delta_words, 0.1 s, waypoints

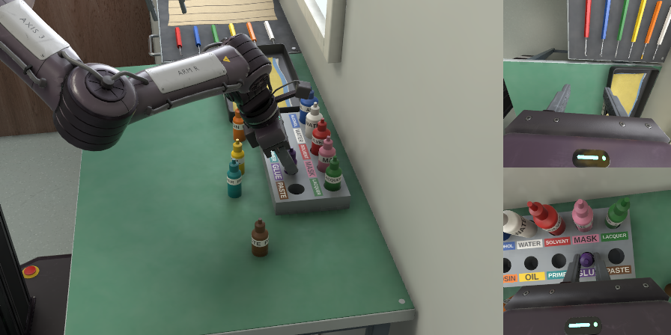R 69 758 977, 42 91 5, 13 0 -99, 23. L -201 659 1444, 20 98 2, 97 -21 13, 60. Base. Camera 1610, 0 62 79, 100 1 0

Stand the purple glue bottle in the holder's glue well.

R right 0 ccw 1 open 13 L right 0 B500500500
